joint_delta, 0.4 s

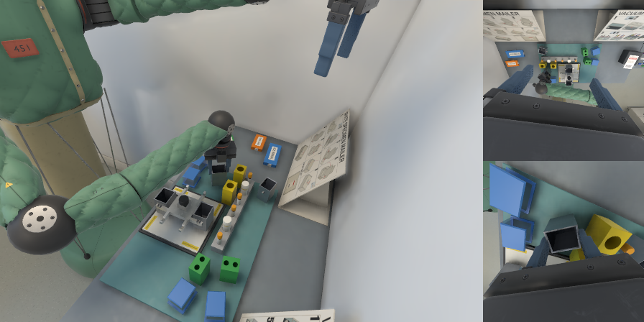R joints 63 5 -85 95 -118 94 129, 627 243 86, 1 0 -100, 68 74 0, 56. L joints 105 29 -81 73 98 -109 46, 912 159 609, 0 0 -100, 0 -100 0, 110. Torso joints 754. Base. Camera 1001 -279 740, -35 64 -68, 82 56 11

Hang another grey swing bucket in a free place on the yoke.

R509508513517513517516494 B500500500
